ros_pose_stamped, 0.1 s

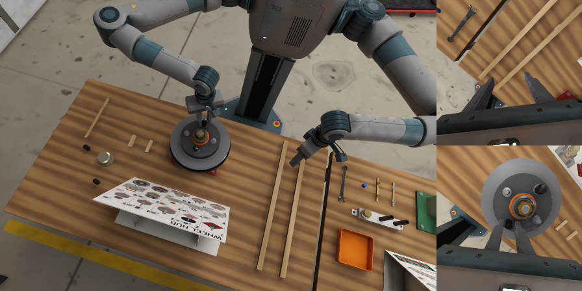R 472 -201 162, 1 0 -100, 56 -83 0, 28. L 506 199 178, 0 0 -100, 80 -60 0, 80. Base. Camera 932 -59 1044, -39 -6 -92, -29 95 6
right_pose: {position: {x: 0.4719, y: -0.2008, z: 0.1618}, orientation: {x: 0.957, y: 0.291, z: 0.002, w: 0.001}}
right_gripper: {position: 0.0281}
left_pose: {position: {x: 0.5062, y: 0.1986, z: 0.1778}, orientation: {x: -0.894, y: -0.449, z: 0.000, w: 0.001}}
left_gripper: {position: 0.0797}
base: {forward: 0.0000, left: 0.0000, turn_left: 0.000}

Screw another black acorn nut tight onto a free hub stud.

right_pose: {position: {x: 0.4720, y: -0.1998, z: 0.1629}, orientation: {x: 0.950, y: 0.311, z: 0.006, w: 0.002}}
right_gripper: {position: 0.0001}
left_pose: {position: {x: 0.5064, y: 0.1985, z: 0.1784}, orientation: {x: -0.894, y: -0.449, z: 0.000, w: 0.001}}
base: {forward: 0.0001, left: -0.0001, turn_left: 0.000}
